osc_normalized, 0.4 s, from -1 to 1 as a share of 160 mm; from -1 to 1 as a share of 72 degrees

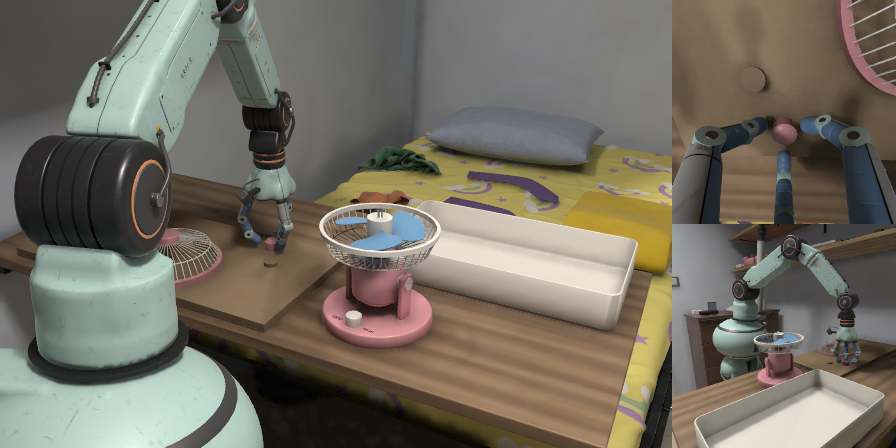R 562 -75 42, 1 0 -100, 78 63 0, 43, tips 0 -29 147, 26 15 146, -26 15 147. Base. Camera -675 -297 628, 91 7 -41, 8 -100 0

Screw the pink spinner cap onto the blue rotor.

[-0.001, -0.002, -0.028, 0.000, 0.000, 0.000, 0.42, 0.000, 0.016, 0.000, -0.017, -0.006, 0.001, 0.017, -0.012, 0.003, 0.000, 0.000, 0.000]
